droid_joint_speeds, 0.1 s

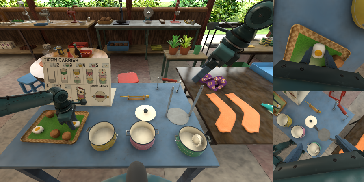R joints 102 59 -84 97 103 -82 -11, 508 -250 1150, 24 31 -92, 78 -63 -1, 110. L joints 77 53 -102 83 85 -67 -47, 486 339 840, -1 0 -100, -98 -19 1, 39. Torso joints 448. Base. Head 0 40. Camera 114 0 1385, 77 0 -64, 0 -100 0

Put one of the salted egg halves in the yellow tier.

[0.00, 0.00, 0.00, 0.00, 0.00, 0.00, 0.00, 0.00, 0.08, 0.06, 0.03, 0.10, 0.01, -0.11, 0.02, 0.68, 0.001, 0.000, 0.000, 0.00, 0.00, 0.00]
